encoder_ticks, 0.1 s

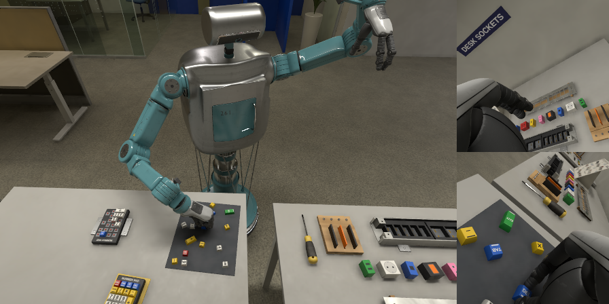R joints 28 42 -22 98 70 -74 -38, 469 -252 19, 0 0 -100, 50 87 0, 4, tips 15 34 125, 15 62 125, 6 43 74. L joints 134 55 -66 94 93 -115 40, 396 320 530, 0 0 -100, -100 0 0, 96, tips 15 12 123, 21 -106 124, 4 -106 125. Torso joints 353. Base. Camera 939 -332 819, -69 26 -68, 35 94 0
2370,2528,1797,3167,2845,1209,1613,4,15,34,125,15,62,125,6,43,74,3575,2679,1294,3121,3110,737,2503,96,15,12,123,21,-106,124,4,-106,125,353,0,0,2048

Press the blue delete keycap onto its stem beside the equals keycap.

2371,2528,1796,3166,2845,1209,1613,0,16,46,121,17,51,121,6,43,71,3575,2679,1294,3121,3110,737,2503,96,15,12,123,21,-106,124,4,-106,125,353,0,0,2048
